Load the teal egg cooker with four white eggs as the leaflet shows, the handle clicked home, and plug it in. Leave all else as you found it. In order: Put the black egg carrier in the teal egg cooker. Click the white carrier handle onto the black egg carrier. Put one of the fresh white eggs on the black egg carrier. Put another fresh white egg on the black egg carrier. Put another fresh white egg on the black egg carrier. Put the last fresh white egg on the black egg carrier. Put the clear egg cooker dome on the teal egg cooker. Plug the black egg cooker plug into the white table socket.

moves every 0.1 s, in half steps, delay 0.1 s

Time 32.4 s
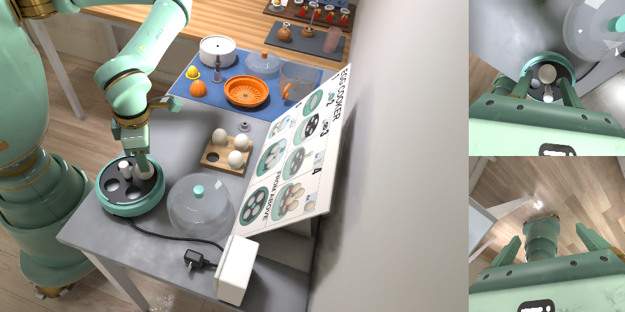C552 R381641295500600500425500433110e320566262 L462634355500600499520499402054e475568426

L571500564503500501500
L574514565
L573520563
L573520563501500497503
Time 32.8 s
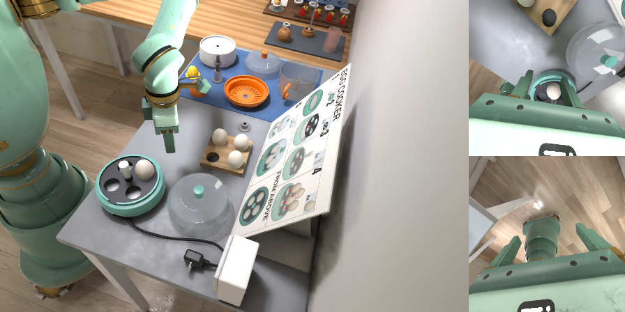C552 R381641296500600500425500433110e320566262 L476632367499600500520500402054e473569440

L573520563
L572520566
L571518564
L568520559
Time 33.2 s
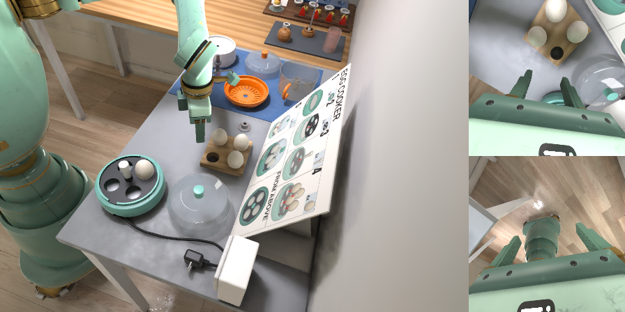C552 R381641296500600500425500433110e320566262 L492636380500600500520500402057e470572450

L551524543
L528526526502500499500
L512518511
hold
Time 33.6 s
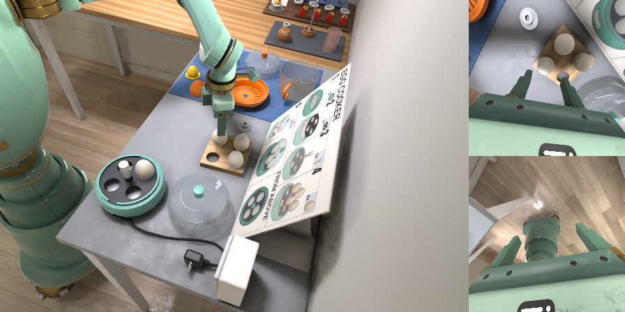C552 R381641296500600500425500433110e320566262 L503642390499600500520500402057e469574453

hold
hold
L498516501e501496497
L499534503
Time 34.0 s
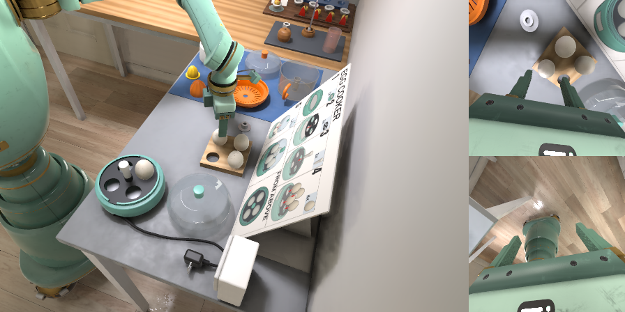C552 R381641296500600500425500433110e320566262 L503643390500600500520501402057e469575453

L499550503
L499558503
L499546503
L498528501
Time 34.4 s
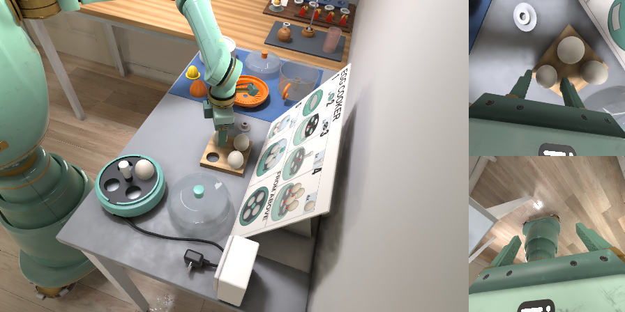C552 R381641296500600500425500433110e320566262 L503654391499600501520501402057e469576451

L498512501
hold
hold
L500498500500500500483
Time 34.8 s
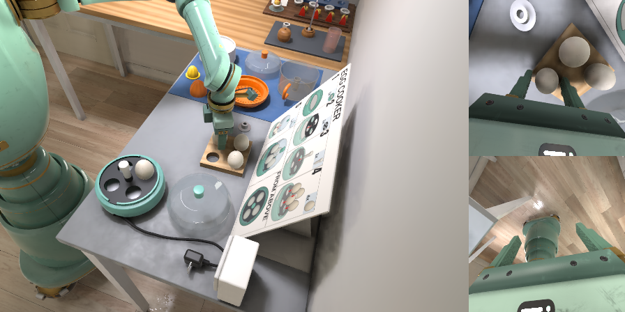C552 R381641296500600500425500433110e320566262 L503656391500600501520501402057e470577450

hold
hold
hold
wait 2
L497472499
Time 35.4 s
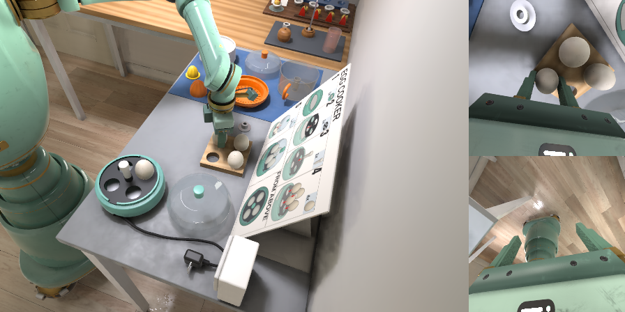C552 R381641296500600500425500433110e320566262 L503656391500600501520501402042e470577450

L495444498
L483424487500504500500
L465418472500508500500
L444430456500514500500
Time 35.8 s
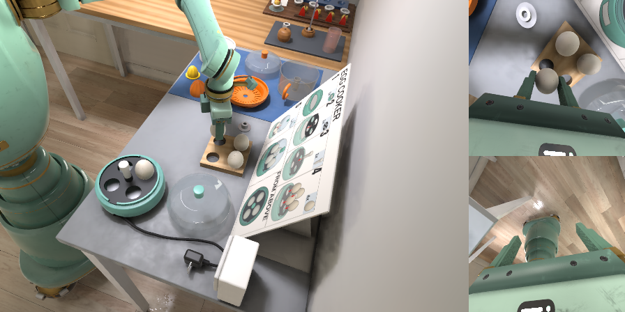C552 R381641296500600500425500433110e320566262 L501644389500600500519500402042e469575452

L427446445500518500500
L422456441500520500500
L419460440501520502500e514478463
L419462440499518503500e514474457
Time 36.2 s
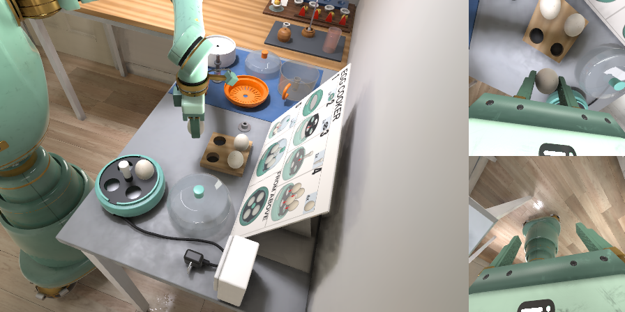C552 R381641296500600500425500433110e320566262 L486633377501600500506500400042e470572449

L419460440498518501500
L419460440500520500500
L419462440501520502500
L421462439501520502500
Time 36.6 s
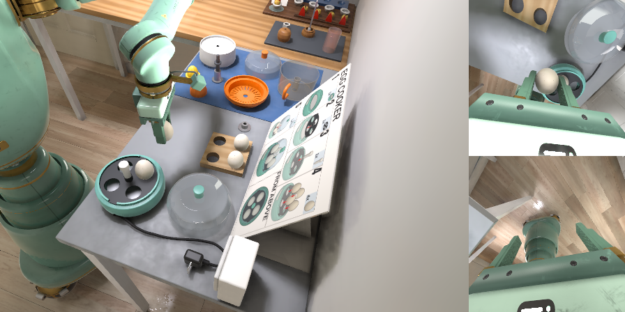C552 R381641296500600500425500433110e320566262 L469625365501600500492500400042e473566439

L421460439498520501500
L419462440498520501500
L420472442498518501500
L427504445500518500500
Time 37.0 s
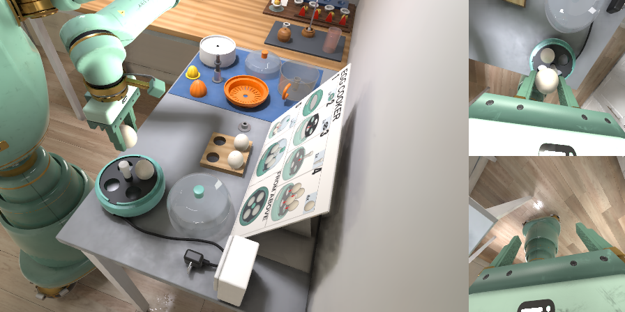C552 R381641296500600500425500433110e320566262 L452618352501600500477500403042e474560424

L441542453501516502500
L463576473
L484592491498502501500
L496584501
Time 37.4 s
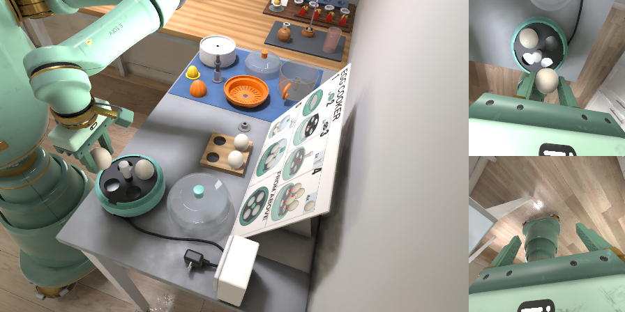C552 R381641295500600500425500433110e320566262 L441628344500600501469501405042e474561408

L501564502
L501534502
L501512502
hold
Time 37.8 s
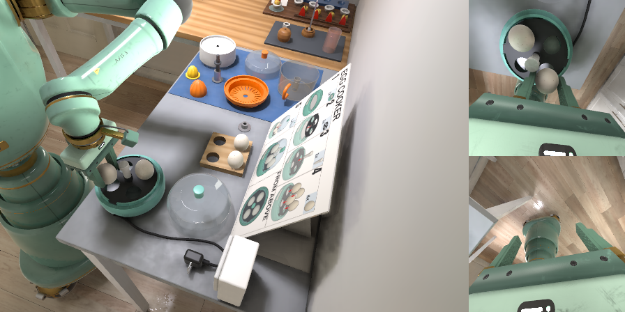C552 R381641295500600500425500433110e320566262 L441639344500600500469500405042e475570407

hold
hold
L500498500500502500500
L498508501
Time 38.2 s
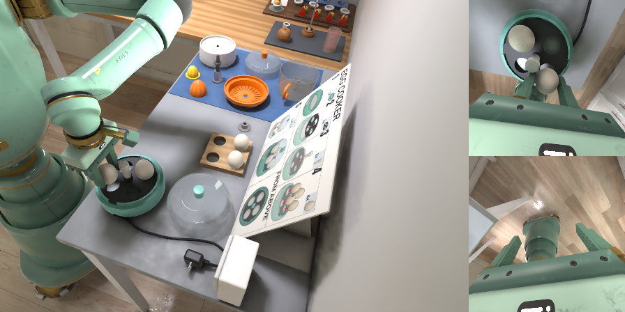C552 R381641295500600500425500433110e320566262 L441639344500600500469500405042e475570407

L499528503
L499538504
L501534502
L500520500500500500512
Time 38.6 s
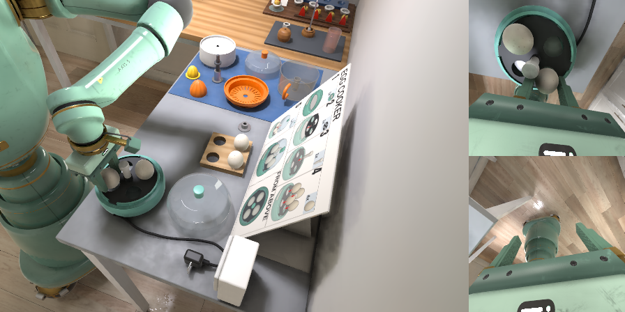C552 R381641295500600500425500433110e320566262 L441645344500600500468500405042e475573407

L498508501
hold
L501500502
hold
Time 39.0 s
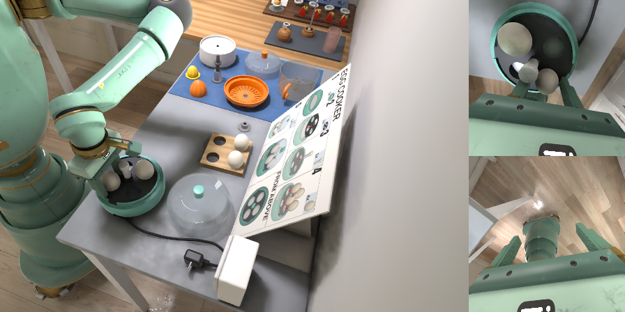C552 R381641295500600500425500433110e320566262 L441647344500600500468500405054e475575406

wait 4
L499500503
hold
hold
hold
L500472500
L500442500
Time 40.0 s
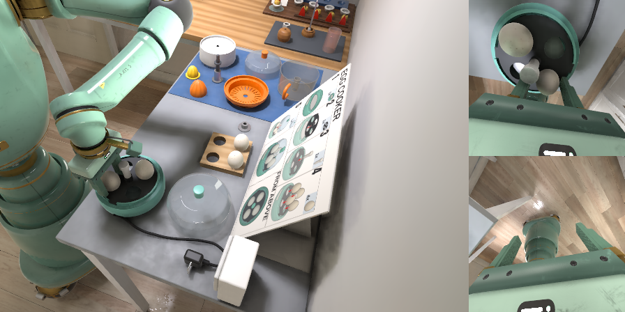C552 R381641295500600500425500433110e320566262 L441647344500600500468500405054e475575407

L500414500
L505402502
L529408511500506500500
L554428521500512500500
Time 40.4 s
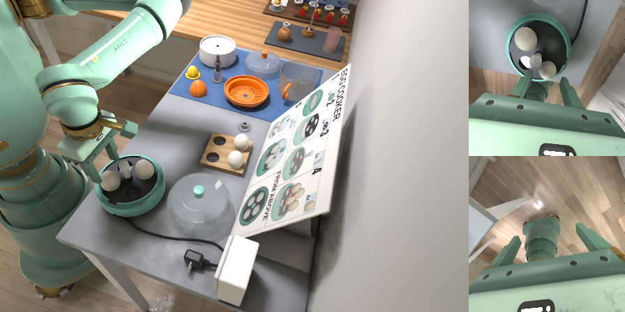C552 R381641295500600500425500433110e320566262 L442631345500600500468500405054e474565409

L578464529501516502500
L593500535502518499500
L598522537502520499500
L600526537502520499500
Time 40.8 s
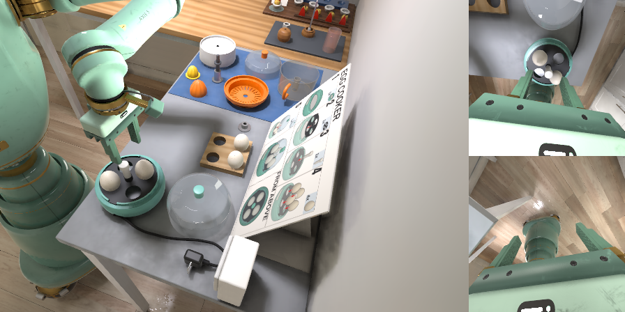C552 R381641296500600500425500433110e320566262 L457623350500600500458499409054e475563421

L598526537500520500500
L596528538499520498500
L599530539501520497500
L598528537501520497503
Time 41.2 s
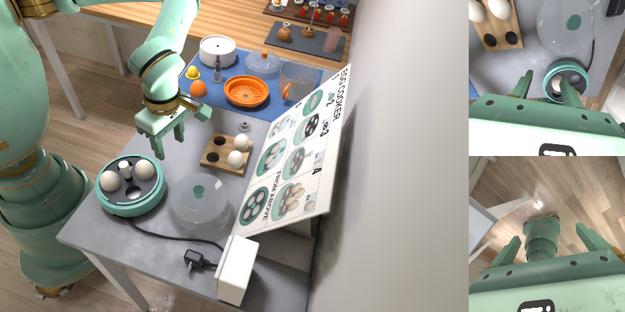C552 R381641296500600500425500433110e320566262 L478628358499600499445499417054e475569431

L597528535500520500500
L598526537500520500500
L598528537501520497500
L593528535501520497500
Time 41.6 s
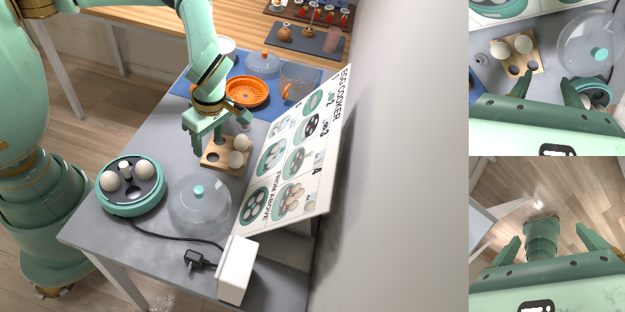C552 R381641295500600500425500433110e320566262 L499634365498600500433499426057e475574434

L569532526499516498500
L541532515499508498500
L519520506
L504506501
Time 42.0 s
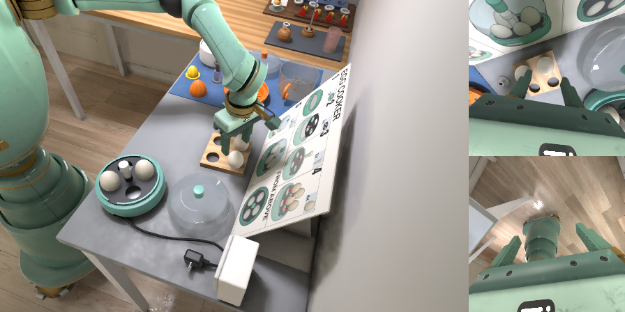C552 R381641296500600500425500433110e320566262 L514641371499600500425499434057e475578432

hold
hold
L499516498
L497536499
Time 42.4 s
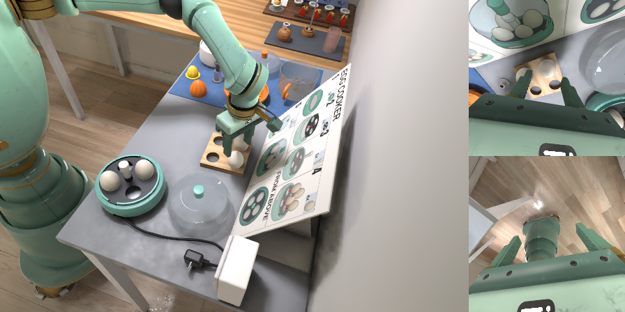C552 R381641296500600500425500433110e320566262 L515642371499600500425500434057e475578431

L497552499
L498558501
L498546501499502498500
L500528500
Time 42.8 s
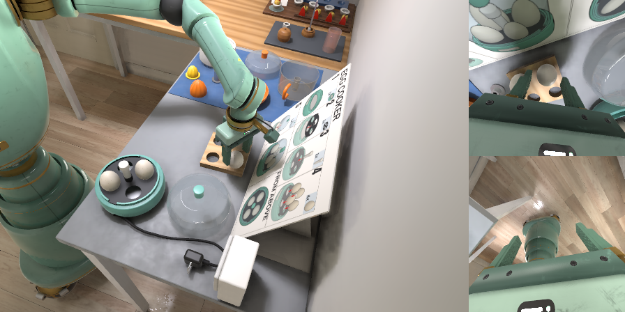C552 R381641296500600500425500433110e320566262 L514652371499600500425500434057e475582430

L499512498
hold
hold
L499500503500500500483
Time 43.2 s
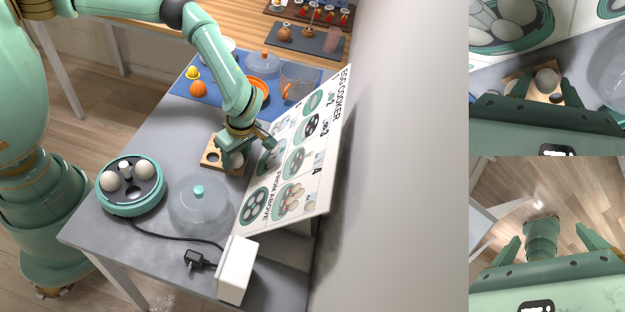C552 R381641295500600500425500433110e320566262 L514656371500600500425500434057e475584429

hold
hold
hold
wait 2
L498476501
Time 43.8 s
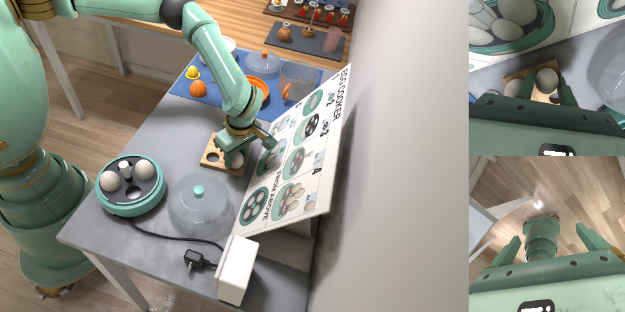C552 R381641295500600500425500433110e320566262 L514656371500600500425500434042e475584429

L495448498
L479426488500502500500
L461422480500504500500
L440434468500508500500
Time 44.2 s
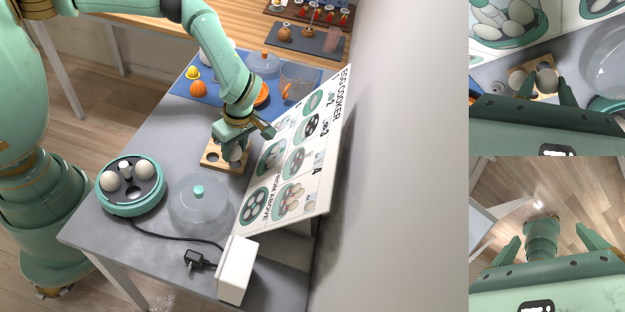C552 R381641296500600500425500433110e320566262 L512645369500600500424500435042e475580431

L425452461501510502500
L415460458501510502500
L414462456500510500500e503476484
L414462454500510500500
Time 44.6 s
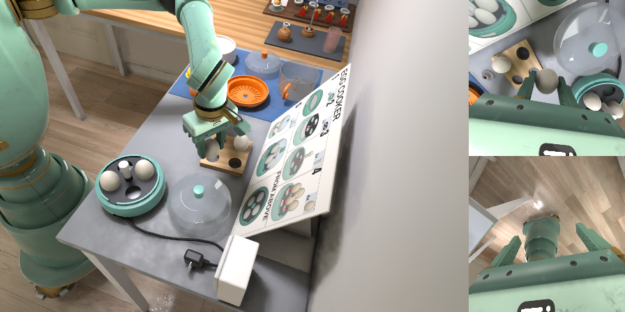C552 R381641295500600500425500433110e320566262 L496635361501600500420501440042e475576432

L414462454501510502500
L412462455499510503500
L412464455499512503500
L414464456501512502500
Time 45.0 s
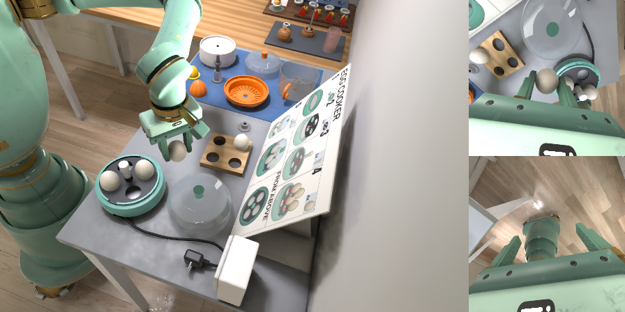C552 R381641295500600500425500433110e320566262 L478627352501600500416500446042e475571426

L414468456500510500500
L417490457500510500500
L423518462501510502500
L446554473501508502500
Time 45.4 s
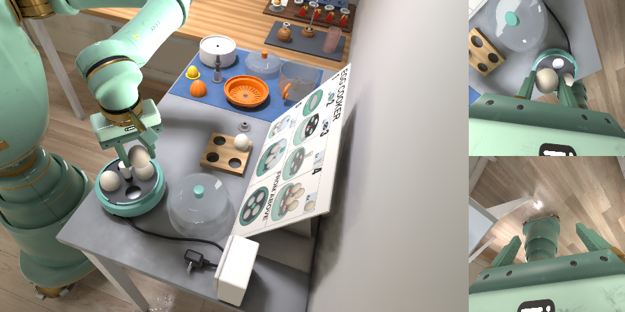C552 R381641295500600500425500433110e320566262 L460623343501600500412501453042e475567416

L474578486
L490576497
L499558503
L501532502
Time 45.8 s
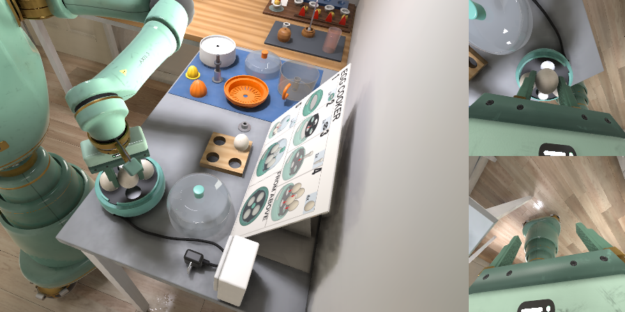C552 R381641295500600500425500433110e320566262 L454637340500600501410501455042e475573409

hold
hold
hold
L500514500
L499530498
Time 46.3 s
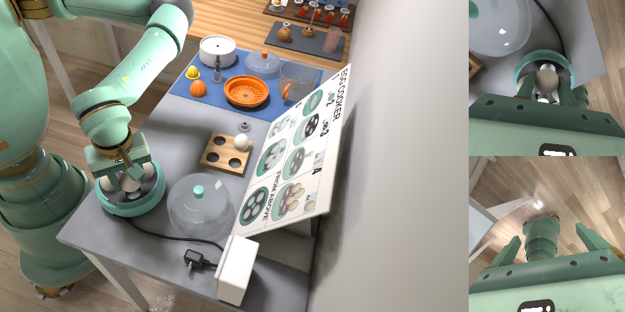C552 R381641295500600500425500433110e320566262 L455640340500600500410500455042e475576409

L499532498
L497522499498500501512
L498512501
hold
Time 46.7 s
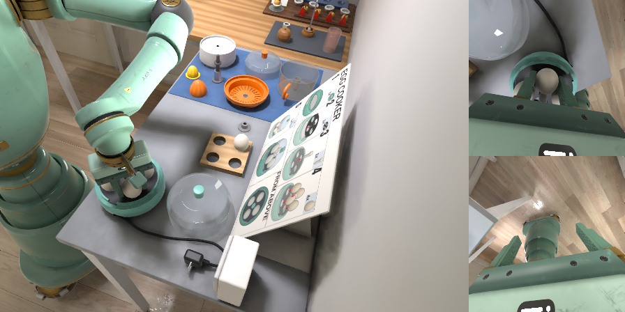C552 R381641295500600500425500433110e320566262 L455646339500600500411500455053e475579409

hold
hold
hold
L501470502
L503440503
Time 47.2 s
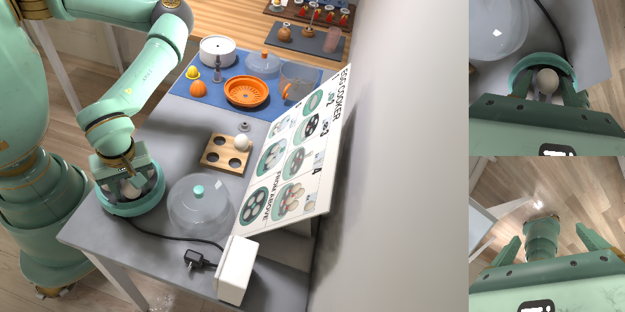C552 R381641295500600500425500433110e320566262 L455647339500600500410500455054e475580409

L515418512
L530416523
L555442542
L576476558
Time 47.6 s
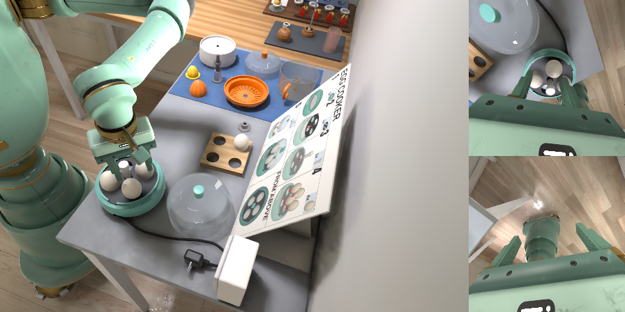C552 R381641295500600500425500433110e320566262 L459630343500600499410500456054e475572413

L587502567
L588514568
L587518567
L587518567
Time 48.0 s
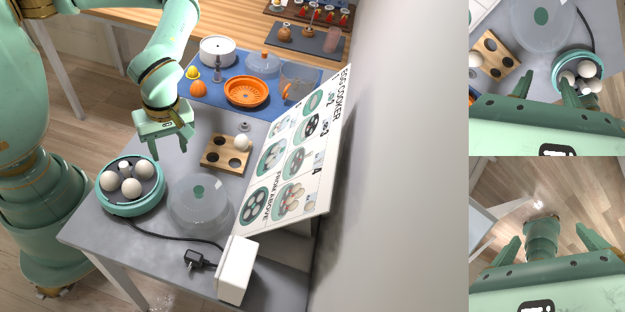C552 R381641296500600500425500433110e320566262 L478631357500600499410499456054e475572428

L587518567
L587518567501500497503
L587518567
L587518567
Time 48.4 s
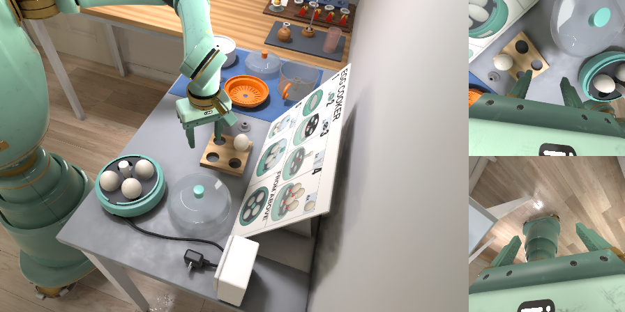C552 R381641296500600500425500433110e320566262 L497635371500600499410500456057e473575439

L587518565
L584520563
L562524548
L538528529
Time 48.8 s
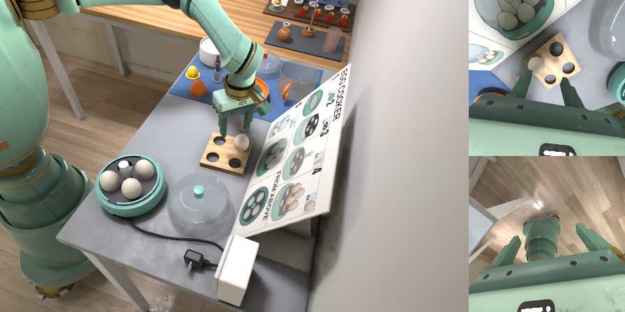C552 R381641296500600500425500433110e320566262 L515639384500600499410500456057e472577443

L517518513
L505506502500500500500
hold
hold
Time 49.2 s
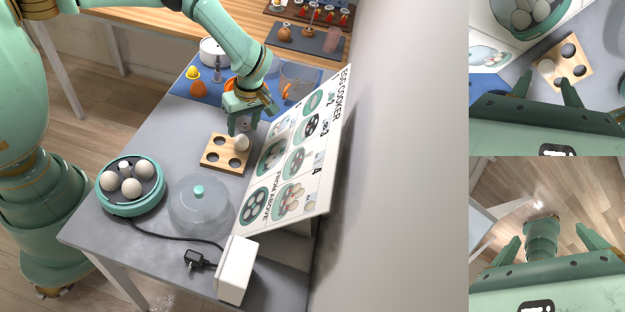C552 R381641295500600500425500433110e320566262 L518643387500600499410500456057e472579443

hold
hold
L500498500
L499498498
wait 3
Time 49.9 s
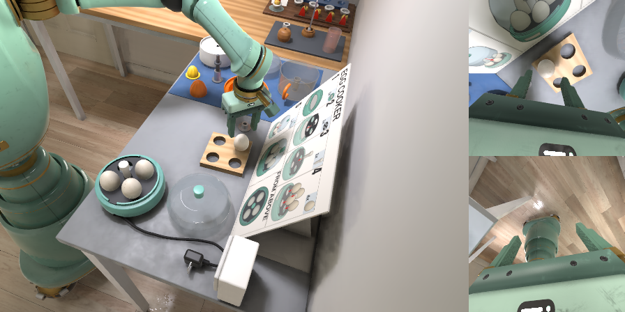C552 R381641295500600500425500433110e320566262 L518642386500600499410500456057e472579443

L501516502
L503536501
L502552499
L502558499
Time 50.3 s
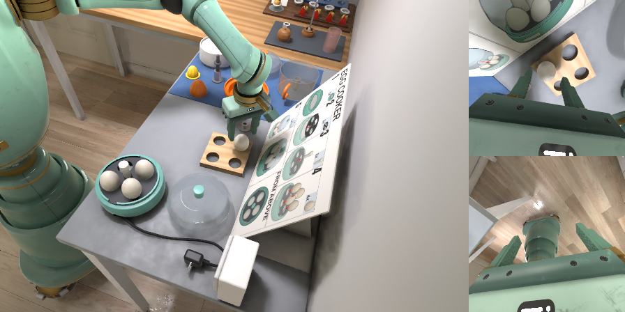C552 R381641296500600500425500433110e320566262 L519648386500600499410500456057e472580442

L500546500
L499528503
L498512501
hold
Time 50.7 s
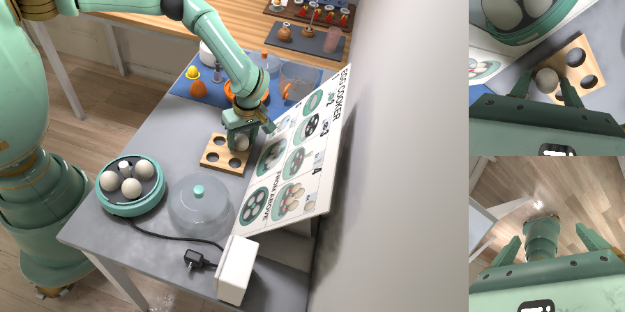C552 R381641296500600500425500433110e320566262 L519656386500600499410499455057e473584440

hold
L500500500500500500483
hold
hold
hold
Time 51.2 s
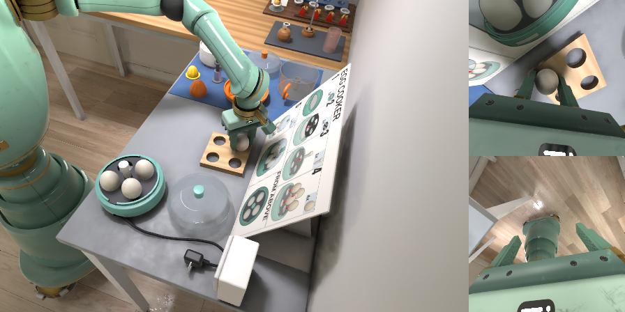C552 R381641296500600500425500433110e320566262 L519657386500600499410500455042e473584440

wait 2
L498474501
L493448498e500474511
L476428492
L453424483
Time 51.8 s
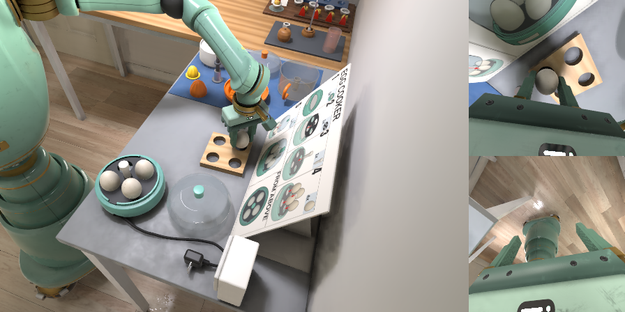C552 R381641295500600500425500433110e320566262 L518652386500600499410500456042e473581441

L430438472
L416454466
L409462465
L408464463
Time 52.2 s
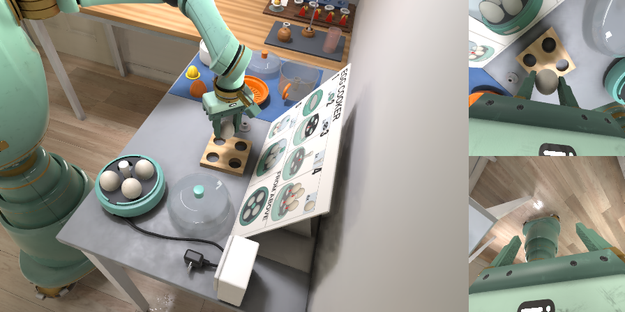C552 R381641295500600500425500433110e320566262 L505639381501600499410500456042e471577446

L408464463
L408464463
L408464463
L406464463
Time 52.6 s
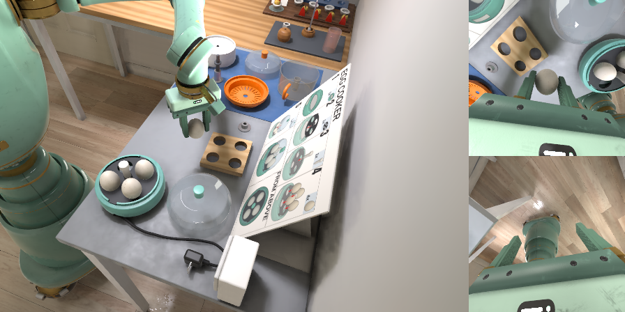C552 R381641296500600500425500433110e320566262 L486631373501600500410500456042e472574445

L408464463
L408464463e510470456
L408464463e510468450
L408470463
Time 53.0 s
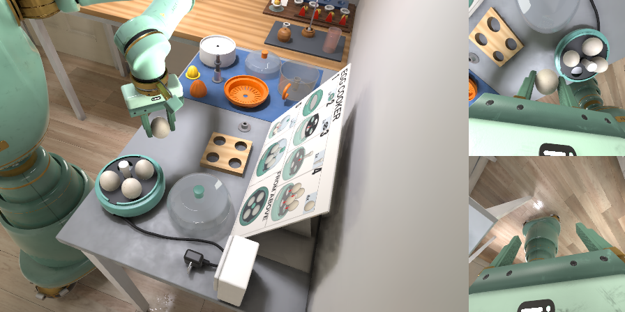C552 R381641296500600500425500433110e320566262 L467623366501600500410501456042e474570438

L411496464
L419526469
L446562481
L474584492
